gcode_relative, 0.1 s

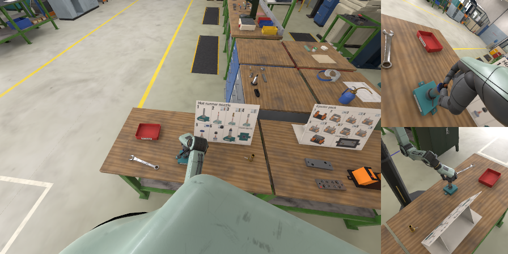R 304 -450 122, 0 0 -100, 80 -61 0, 4, tips 22 39 129, 24 71 131, 8 54 76, -14 52 68. Base. Head -62 52. Camera 64 -66 926, 29 -54 -79, -88 -47 0

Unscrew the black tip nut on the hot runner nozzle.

G91 G1 X0.3 Y-0.2 Z0.1 A0.0 B0.5 C8.5 S0.0
